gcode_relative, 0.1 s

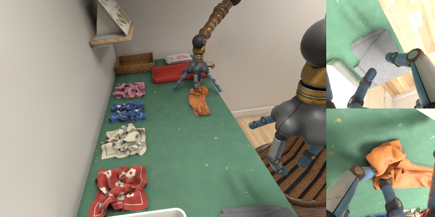R 564 -273 26, 14 30 -94, 39 86 33, 0, tips 0 -14 182, 139 0 164, 1 4 181, -136 0 166. L 502 555 238, 0 0 -100, -97 -24 0, 35, tips 0 27 179, 146 0 157, 0 -27 179, -146 0 158. Base. Camera 788 893 644, -1 -85 -52, -99 7 -10

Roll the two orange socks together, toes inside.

T1 G91 G1 X-0.1 Y0.6 Z0.2 A-0.2 B0.3 C0.0 S0.0
T1 M100 (index) -2.3 0.0 0.9
T1 M100 (ring) 2.6 0.0 1.4
T2 G91 G1 X0.0 Y0.0 Z0.0 A0.0 B0.0 C0.0 S34.9
